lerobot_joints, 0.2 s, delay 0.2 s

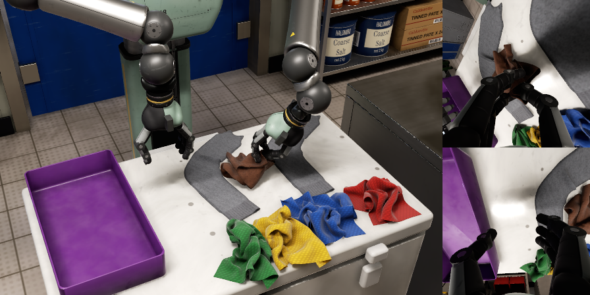R joints 119 35 -120 105 -72 20 67, 528 -203 980, -1 1 -100, 1 100 1, 69, tips 0 -44 145, 23 42 147, 0 43 147, -23 43 147. L joints 104 4 -131 58 -60 62 13, 574 40 931, -41 -28 -87, 61 63 -49, 1, tips 0 6 145, 23 5 144, 0 -13 149, -23 -2 145. Torso joints 715. Base. Camera 1524 -527 1780, -72 34 -60, 43 90 0
{"right_j1.pos": 118.8, "right_j2.pos": 35.4, "right_j3.pos": -120.2, "right_j4.pos": 104.8, "right_j5.pos": -71.6, "right_j6.pos": 19.5, "right_j7.pos": 66.7, "right_grip.pos": 55, "right_thumb_x.pos": 0.0, "right_thumb_y.pos": -44.2, "right_thumb_z.pos": 144.8, "right_index_x.pos": 23.0, "right_index_y.pos": 42.5, "right_index_z.pos": 146.5, "right_middle_x.pos": 0.0, "right_middle_y.pos": 42.6, "right_middle_z.pos": 146.7, "right_ring_x.pos": -23.0, "right_ring_y.pos": 42.6, "right_ring_z.pos": 146.6, "left_j1.pos": 104.5, "left_j2.pos": 4.3, "left_j3.pos": -131.2, "left_j4.pos": 58.5, "left_j5.pos": -59.9, "left_j6.pos": 62.1, "left_j7.pos": 12.9, "left_grip.pos": 1, "left_thumb_x.pos": 0.0, "left_thumb_y.pos": 6.3, "left_thumb_z.pos": 145.1, "left_index_x.pos": 23.0, "left_index_y.pos": 5.2, "left_index_z.pos": 143.8, "left_middle_x.pos": 0.0, "left_middle_y.pos": -12.7, "left_middle_z.pos": 148.9, "left_ring_x.pos": -23.0, "left_ring_y.pos": -1.8, "left_ring_z.pos": 145.2, "t1.pos": 715.5, "forward.pos": 0.0, "left.pos": 0.0, "turn_left.pos": 0.0}

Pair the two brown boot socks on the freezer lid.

{"right_j1.pos": 118.9, "right_j2.pos": 35.2, "right_j3.pos": -120.4, "right_j4.pos": 105.6, "right_j5.pos": -71.1, "right_j6.pos": 19.5, "right_j7.pos": 61.9, "right_grip.pos": 53, "right_thumb_x.pos": 0.0, "right_thumb_y.pos": -41.7, "right_thumb_z.pos": 144.8, "right_index_x.pos": 23.0, "right_index_y.pos": 40.0, "right_index_z.pos": 146.5, "right_middle_x.pos": 0.0, "right_middle_y.pos": 40.1, "right_middle_z.pos": 146.7, "right_ring_x.pos": -23.0, "right_ring_y.pos": 40.0, "right_ring_z.pos": 146.6, "left_j1.pos": 105.1, "left_j2.pos": 4.5, "left_j3.pos": -130.9, "left_j4.pos": 59.2, "left_j5.pos": -60.2, "left_j6.pos": 61.3, "left_j7.pos": 13.2, "left_grip.pos": 0, "left_thumb_x.pos": 0.0, "left_thumb_y.pos": -5.6, "left_thumb_z.pos": 139.2, "left_index_x.pos": 23.0, "left_index_y.pos": 4.8, "left_index_z.pos": 143.9, "left_middle_x.pos": 0.0, "left_middle_y.pos": -0.7, "left_middle_z.pos": 144.2, "left_ring_x.pos": -23.0, "left_ring_y.pos": 0.4, "left_ring_z.pos": 144.2, "t1.pos": 715.5, "forward.pos": -0.2, "left.pos": 0.0, "turn_left.pos": 0.0}
